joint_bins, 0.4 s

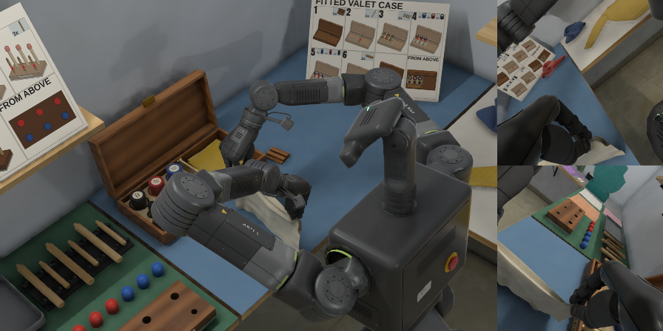R joints 94 31 -84 83 112 -64 -41, 524 -39 131, 0 3 -100, 4 100 3, 0, tips 14 37 125, 22 49 125, 6 51 127, -10 43 56, -22 42 51. L joints 131 23 -124 123 122 -22 -17, 325 -30 130, 0 0 -100, 4 100 0, 0, tips 14 -35 125, 24 -46 124, 6 -47 125, -10 -43 56, -22 -42 51. Torso joints 231. Base. Camera -484 926 1496, 51 -51 -69, -73 -68 -5

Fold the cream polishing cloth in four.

114 144 135 132 133 133 111 0 128 128 128 128 128 128 128 128 128 128 128 128 128 128 128 128 97 125 113 124 130 146 0 128 128 128 128 128 128 128 128 128 128 128 128 128 128 128 128 128 128 128
